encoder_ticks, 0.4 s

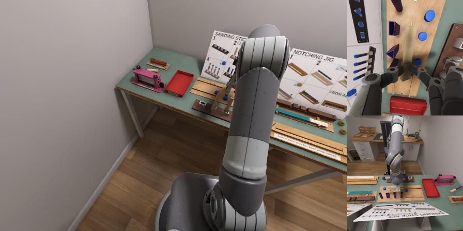R joints -3 43 -23 73 1 76 148, 726 -113 105, 7 6 -100, -97 24 -5, 11, tips 0 -15 172, 30 102 173, 0 20 178, -30 99 175. Torso joints 712. Base. Camera 13 165 714, 57 8 -82, 13 -99 0
2017,2538,1781,2881,2060,2917,3736,11,0,-15,172,30,102,173,0,20,178,-30,99,175,712,0,0,2048

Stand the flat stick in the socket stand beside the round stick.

1966,2327,1804,3181,2190,2498,3697,0,0,1,165,30,98,175,0,-23,152,-30,97,176,712,0,0,2048
